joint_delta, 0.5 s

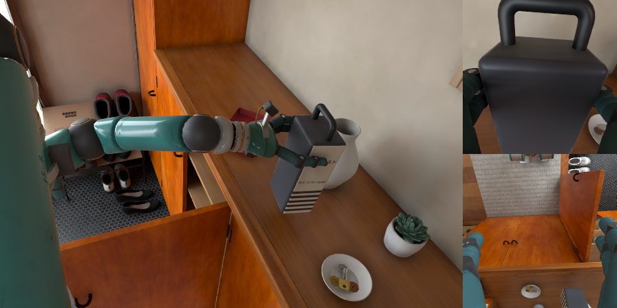R joints 161 39 -71 83 137 -108 2, 303 46 1237, 0 0 -100, 0 100 0, 126, tips 0 -75 146, 12 74 147, -12 74 147. L joints 95 58 -40 89 -149 52 -42, 781 181 1158, 97 -17 -18, -17 -98 1, 94, tips 0 57 146, 12 -54 147, -12 -54 147. Torso joints 398. Camera 376 -233 1601, 35 65 -67, 92 -39 11

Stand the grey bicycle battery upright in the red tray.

R500502501505501502503500 L486519512515403601577485t500473500i500522499m500523499
